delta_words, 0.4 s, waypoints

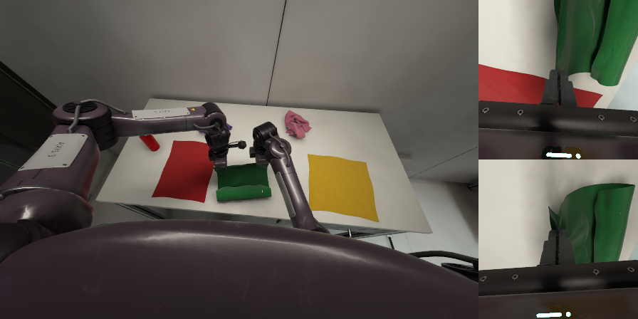R 86 647 352, 0 100 0, 7 0 -100, 2. L -73 648 338, 0 100 0, 7 0 -100, 2. Base. Head 5 60. Camera 1640, 0 87 50, 100 0 0

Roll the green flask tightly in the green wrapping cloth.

R right 3 up 22 near 35 tipaway 0 open 2 L right 2 up 21 near 35 tipaway 0 open 2 B500500500 E501500
